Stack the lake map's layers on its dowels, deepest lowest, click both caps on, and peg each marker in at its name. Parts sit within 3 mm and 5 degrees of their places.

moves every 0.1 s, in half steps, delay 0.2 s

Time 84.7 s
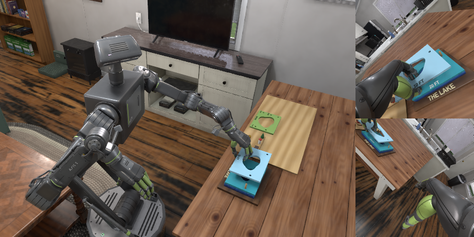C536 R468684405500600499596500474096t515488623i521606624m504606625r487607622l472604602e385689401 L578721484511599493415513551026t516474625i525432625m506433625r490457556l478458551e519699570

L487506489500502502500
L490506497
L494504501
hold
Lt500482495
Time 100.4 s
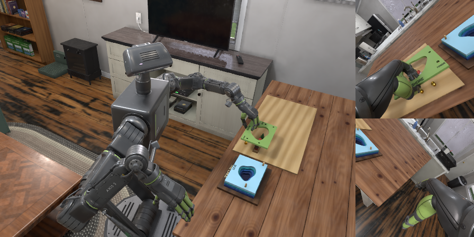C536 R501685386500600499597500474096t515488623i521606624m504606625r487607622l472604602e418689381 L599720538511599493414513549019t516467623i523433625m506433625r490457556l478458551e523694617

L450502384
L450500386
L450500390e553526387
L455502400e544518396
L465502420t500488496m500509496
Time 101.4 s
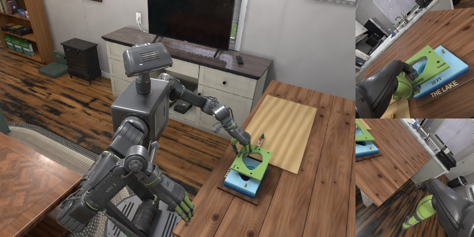C536 R501685386500600499597500474096t515488623i521606624m504606625r487607622l472604602e418689381 L579720488511599493414513549019t516468623i523433625m506434625r490457556l478458551e544709575

hold
hold
hold
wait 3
L496500502
hold
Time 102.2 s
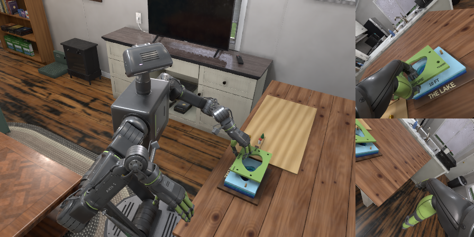C536 R501685386500600499597500474096t515488623i521606624m504606625r487607622l472604602e418689381 L578721487511599493414513549019t516468623i523433625m506434625r490457556l478458551e544710573

hold
L490502495498500498500
L483504486
L477506475496500498500
L473508471496500500500
L477510475496500500500
L485510486
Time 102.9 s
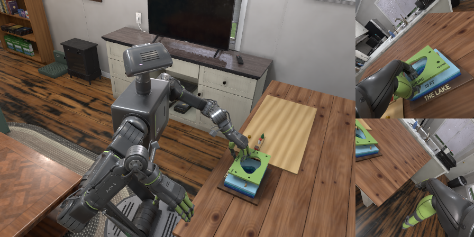C536 R501685386500600499597500474096t515488623i521606624m504606625r487607622l472604602e418689381 L575722483512599491414515548019t516468623i523433625m506434625r490457556l478458551e544711571

L490508495
hold
hold
hold
hold
hold
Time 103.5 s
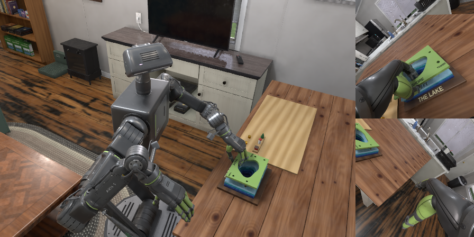C536 R501685386500600499597500474096t515488623i521606624m504606625r487607622l472604602e418689381 L573724479512599490414515548019t516468623i523433625m506434625r490457556l478458551e543713567

hold
L498502502498502500500
L498506502
L498506504
L498506504
L496506502
L496508502
L496508502t501487496
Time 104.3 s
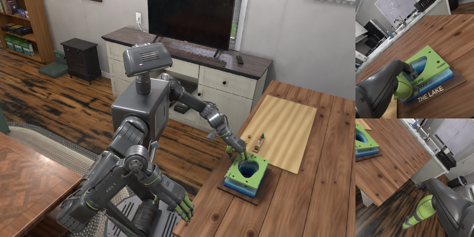C536 R501685386500600499597500474096t515488623i521606624m504606625r487607622l472604602e418689381 L573724480512599489414516549019t516468623i523433625m506434625r490457556l478458551e542714568

L496508502
hold
hold
hold
L496512504
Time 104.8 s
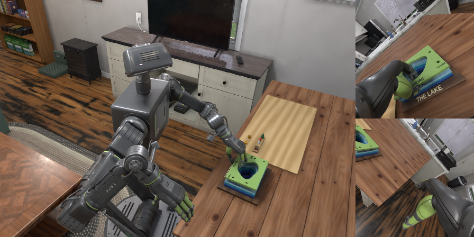C536 R501685386500600499597500474096t515488623i521606624m504606625r487607622l472604602e418689381 L573726479512599489414516549019t516468623i523433625m506434625r490457556l478458551e542715569

L496520504
L498520504502500500500
L498514504
hold
hold
